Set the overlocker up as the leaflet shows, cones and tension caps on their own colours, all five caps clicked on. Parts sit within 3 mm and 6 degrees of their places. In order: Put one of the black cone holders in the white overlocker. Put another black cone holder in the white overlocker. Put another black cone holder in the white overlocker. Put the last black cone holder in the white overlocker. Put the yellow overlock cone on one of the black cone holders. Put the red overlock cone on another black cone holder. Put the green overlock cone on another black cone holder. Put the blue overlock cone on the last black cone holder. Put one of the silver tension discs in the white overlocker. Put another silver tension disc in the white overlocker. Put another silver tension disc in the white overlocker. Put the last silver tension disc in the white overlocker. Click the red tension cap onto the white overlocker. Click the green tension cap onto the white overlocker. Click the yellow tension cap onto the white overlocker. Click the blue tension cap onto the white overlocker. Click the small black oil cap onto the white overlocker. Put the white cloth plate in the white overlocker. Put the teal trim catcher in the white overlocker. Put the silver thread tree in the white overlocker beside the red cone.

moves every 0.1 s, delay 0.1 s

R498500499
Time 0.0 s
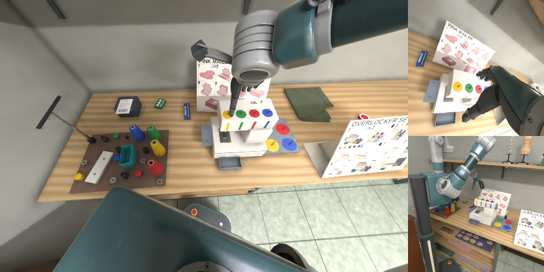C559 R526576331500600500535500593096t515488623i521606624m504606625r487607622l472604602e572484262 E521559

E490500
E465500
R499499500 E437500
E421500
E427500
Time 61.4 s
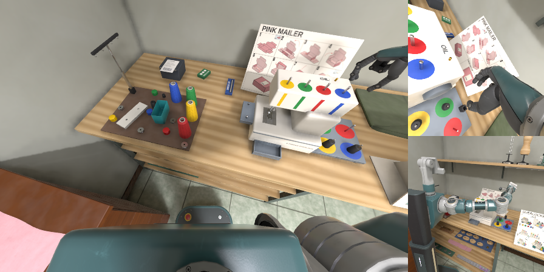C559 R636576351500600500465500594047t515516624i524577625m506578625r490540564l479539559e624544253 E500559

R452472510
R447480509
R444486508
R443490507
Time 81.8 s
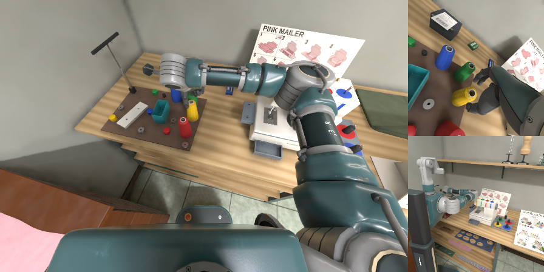C559 R486604358501600500534500594054t515512625i524581625m506581625r490541566l478539560e559556319 E500559

R500515499i500495500m500495500
R499511499t499504500i500495500m500495500
R499507499t499504500i500495500m500495500
R499503499t500504500i500495500m500495500
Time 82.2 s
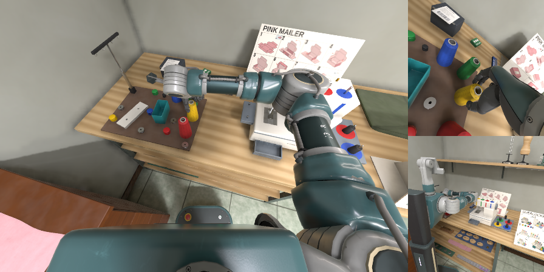C559 R486611358500600500534500594045t515516625i524575625m506575625r490541566l478539560e559560318 E500559

Rt500505500i500495500m500495500
Rt500501500i500495500m500501500
Rt500506499i500498500m500499500
Rt501512498i499497499m500496499r500500497l501500498
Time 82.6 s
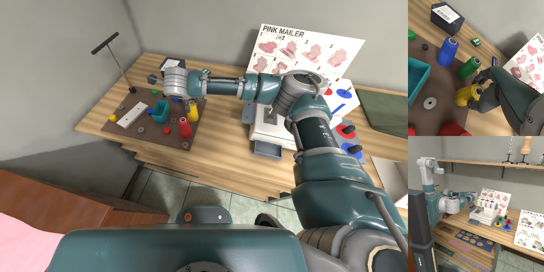C559 R486612358500600500534500594038t515518625i524571626m506571625r490541566l478539560e560560318 E500559

Rt501515497i499495498m500494498
Rt501511498i499495498m500495498r500500497l501500497
Rt501511498i500493499m500494498r500500497l501500497
Rr500500497
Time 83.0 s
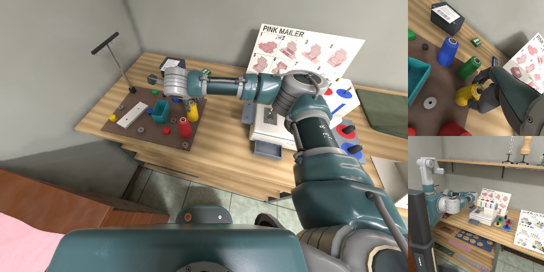C559 R486612358500600500534500594037t515520624i524571625m506571625r490540563l479539557e560560318 E500559

Rm500494499r500500497l500500498
Ri499494499r500500497l500500498
hold
Rt501512498r500501497l500501498
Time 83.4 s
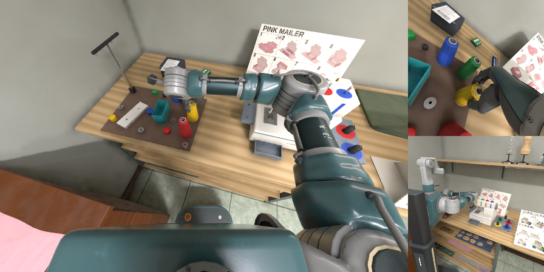C559 R486612358500600500534500594036t515519624i524570626m506571625r490540559l479539554e560560318 E500559

R499501499
hold
Rr499501499l500501499
R500500499t501514497m500494498
Rt501515497i499493498m500493498r500501499l500501499
R500494499t501516497i499492498r500501499
R500483498
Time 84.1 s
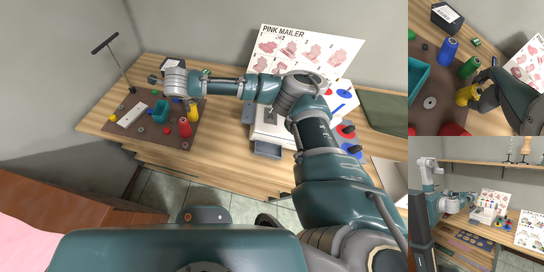C559 R486612358500600500534500594036t515519624i524570625m506571625r490542557l478541552e560560318 E500559

R504469496r500501499e506482500
R510457494t502516497e511474499
R517451490500501499500
R524451487e523468493
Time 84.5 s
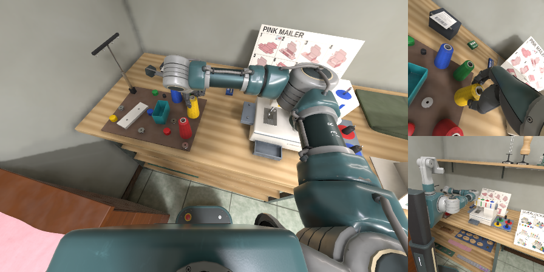C559 R488604357500600500534500594036t515519624i524570625m506571625r490543556l478542551e562554318 E500559

R530455484e529457488
R535460481e536457482
R539466478e540463477
R543474476e543473472
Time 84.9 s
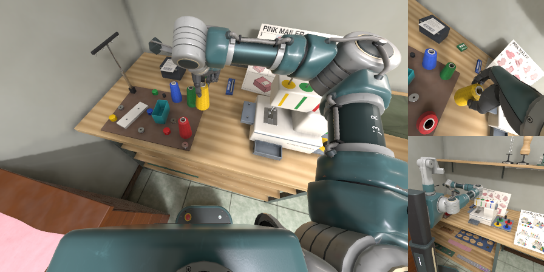C559 R501582351500600500535500594036t515519624i524570625m506571625r490543556l478542551e574538313 E500559

R545479476e545483469
R547484475
R548487475
R549489475500499499500
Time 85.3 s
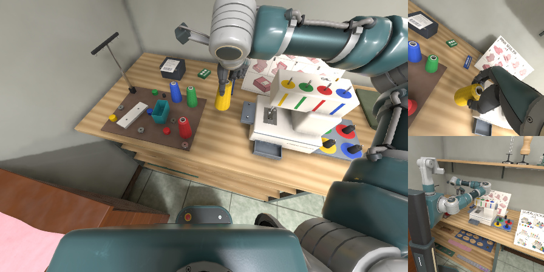C559 R517574343500600500535500594036t515519624i524570625m506571625r490543556l478542551e592530301 E500559

R549490475
R549491475
R550492476
R550493477e534513441
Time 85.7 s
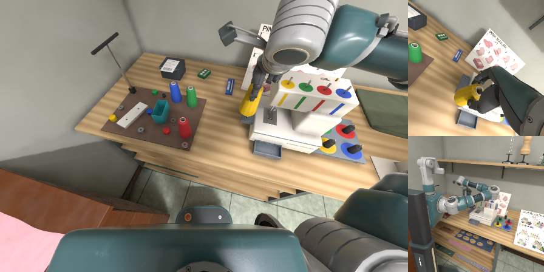C559 R541569331500600500534500594036t515519624i524570625m506571625r490543556l478542551e610534283 E500559

R550493478
R550493478
R551494479
R552495479
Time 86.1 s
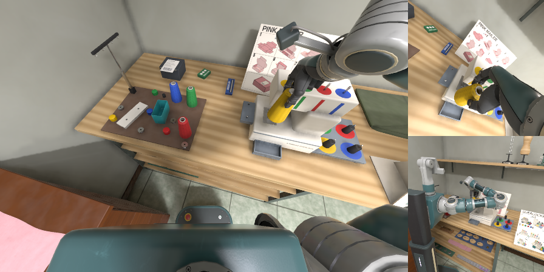C559 R562566323500600500534500594036t515519624i524570625m506571625r490543556l478542551e622541259 E500559

R552495480
R552495482
R553496484
R554497486
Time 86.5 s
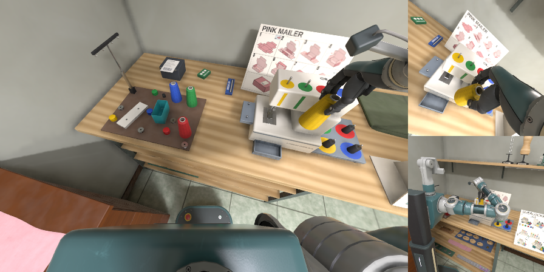C559 R584565315500600500534500594036t515519624i524570625m506571625r490543556l478542551e626550235 E500559

R554500488
R554502491499501499500
R553508496e495512478
R551516502
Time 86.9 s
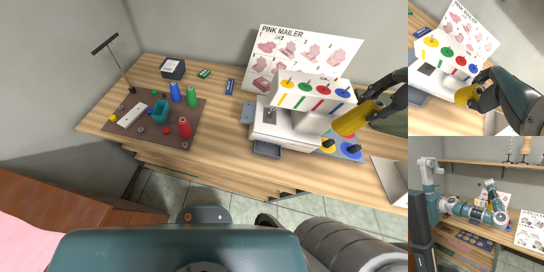C559 R608565310500600500534500594036t515519624i524570625m506571625r490543556l478542551e624556219 E500559

R543525507
R532534511
R519538513
R510538514
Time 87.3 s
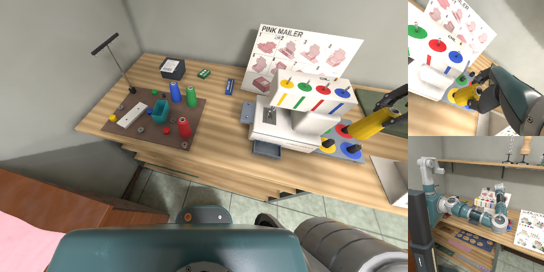C559 R626575313500600499535501594036t515519624i524570625m506571625r490543556l478542551e622558214 E500559

R504533512501500500500e500501501
R501528509e500502501
R499522506e500501501
R499516502
